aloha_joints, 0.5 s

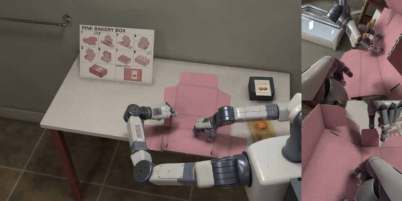R joints 70 0 -90 85 49 -59 39, 484 201 18, -1 -1 -100, 60 80 -1, 30, tips 15 16 124, 15 78 125, 6 44 74, -10 40 66, -21 39 59. L joints 36 52 -23 69 123 -80 -115, 584 340 87, 49 -46 -74, 22 89 -40, 34, tips 15 -13 124, 15 -80 125, 6 -44 75, -10 -40 66, -22 -39 59. Torso joints 641. Camera -699 514 1540, 69 -5 -72, -12 -99 -5
[0.621, 0.912, -0.399, 1.211, 2.152, -1.400, -2.007, 0.35, 0.015, -0.013, 0.124, 0.015, -0.080, 0.125, 0.006, -0.044, 0.075, -0.010, -0.040, 0.066, -0.022, -0.039, 0.059, 1.229, -0.002, -1.566, 1.480, 0.853, -1.024, 0.672, 0.31, 0.015, 0.016, 0.124, 0.015, 0.078, 0.125, 0.006, 0.044, 0.074, -0.010, 0.040, 0.066, -0.021, 0.039, 0.059, 0.641]

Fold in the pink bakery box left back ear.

[0.640, 0.897, -0.497, 1.426, 1.989, -1.329, -1.841, 0.32, 0.016, -0.016, 0.125, 0.015, -0.080, 0.125, 0.006, -0.044, 0.075, -0.010, -0.040, 0.066, -0.021, -0.039, 0.060, 1.223, -0.018, -1.576, 1.443, 0.875, -1.028, 0.652, 0.39, 0.015, 0.016, 0.124, 0.016, 0.092, 0.125, 0.007, 0.044, 0.075, -0.010, 0.040, 0.067, -0.021, 0.039, 0.059, 0.640]
